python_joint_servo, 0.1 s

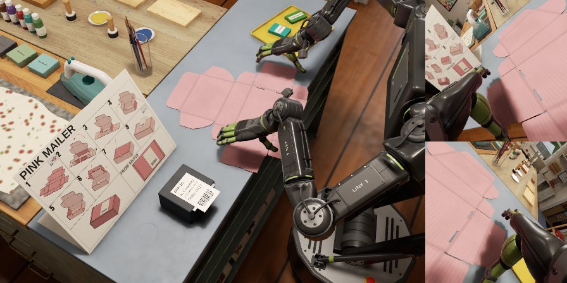R joints 86 59 -100 128 43 -78 84, 437 -222 902, -3 -5 -100, 99 -12 -2, 96, tips 15 -36 106, 21 130 107, 4 130 108, -13 131 104, -30 124 85. L joints 55 42 -61 120 36 -92 60, 468 150 903, -3 6 -100, -100 4 3, 96, tips 15 37 106, 21 -129 107, 4 -130 108, -13 -131 105, -31 -124 85. Torso joints 410. Base. Camera 341 941 1955, 18 -59 -79, -96 -28 -1
right.servo_j([1.503, 1.021, -1.753, 2.239, 0.754, -1.356, 1.461])
right.gripper.move(0.096)
right.move_thumb(0.015, -0.036, 0.106)
right.move_index(0.021, 0.130, 0.107)
right.move_middle(0.004, 0.130, 0.108)
right.move_ring(-0.013, 0.131, 0.104)
right.move_little(-0.030, 0.124, 0.085)
left.servo_j([0.952, 0.728, -1.069, 2.097, 0.620, -1.601, 1.055])
left.gripper.move(0.096)
left.move_thumb(0.015, 0.037, 0.106)
left.move_index(0.021, -0.129, 0.107)
left.move_middle(0.004, -0.130, 0.108)
left.move_ring(-0.013, -0.131, 0.105)
left.move_little(-0.031, -0.124, 0.085)
torso.move(0.410)
base.move(0.000, 0.000, 0.000)

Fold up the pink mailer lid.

right.move_thumb(0.017, -0.028, 0.114)
right.move_index(0.018, 0.120, 0.116)
right.move_middle(0.003, 0.096, 0.115)
right.move_ring(-0.013, 0.112, 0.112)
right.move_little(-0.030, 0.118, 0.091)
left.move_index(0.021, -0.130, 0.106)
left.move_middle(0.004, -0.131, 0.108)
left.move_little(-0.031, -0.125, 0.084)
